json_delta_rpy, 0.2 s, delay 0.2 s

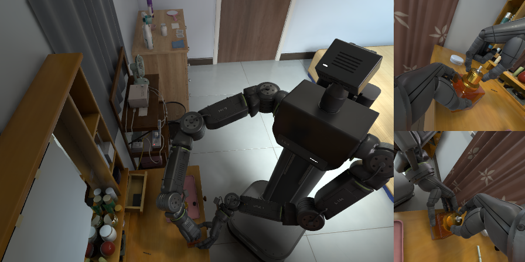R 564 -138 844, 0 -3 -100, -7 100 -3, 12, tips 12 22 104, 13 57 105, 6 37 60, -8 34 54, -18 33 49. L 549 -131 795, 72 -57 -41, -62 -78 -1, 52, tips 14 -10 105, 18 -75 107, 4 -74 106, -10 -75 102, -23 -72 92. Base. Camera 771 92 1805, -47 -46 -75, -70 72 0

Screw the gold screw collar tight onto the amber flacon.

{"right": {"position": {"x": -0.1, "y": 0.6, "z": -0.3}, "rotation": {"roll": 0.3, "pitch": -0.4, "yaw": -12.3}, "grip": 0.00, "thumb": {"thumb_x": 0.7, "thumb_y": 4.4, "thumb_z": -2.0}, "index": {"index_x": 0.9, "index_y": -5.0, "index_z": -2.1}, "middle": {"middle_x": 0.0, "middle_y": 0.0, "middle_z": -1.5}, "ring": {"ring_x": 0.0, "ring_y": 0.0, "ring_z": -1.4}, "little": {"little_x": 0.9, "little_y": 0.0, "little_z": -0.8}}, "left": {"grip": 0.46}}
